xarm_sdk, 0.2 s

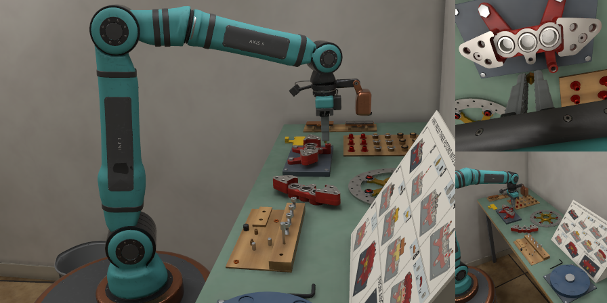R 631 144 83, 0 -1 -100, 7 100 -1, 11. Camera 550 -1178 505, -15 94 -32, 99 12 -9
arm.set_servo_cartesian([631.2, 143.6, 83.3, -179.5, 0.2, 175.8])
arm.set_gripper_position(86)

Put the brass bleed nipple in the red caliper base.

arm.set_servo_cartesian([639.5, 178.0, 75.8, -180.1, 0.0, 176.2])
arm.set_gripper_position(4)
